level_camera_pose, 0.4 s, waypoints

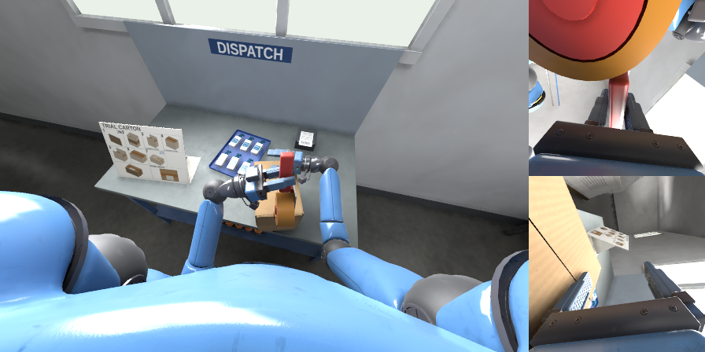R 32 587 447, -97 13 21, -13 -99 2, 93. L 70 411 262, 96 -26 8, -5 15 99, 29. Base. Camera 847, 0 84 54, 100 0 0
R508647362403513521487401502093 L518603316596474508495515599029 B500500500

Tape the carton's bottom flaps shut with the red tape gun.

R508647362403513521487401502094 L517603333596474511495524597000
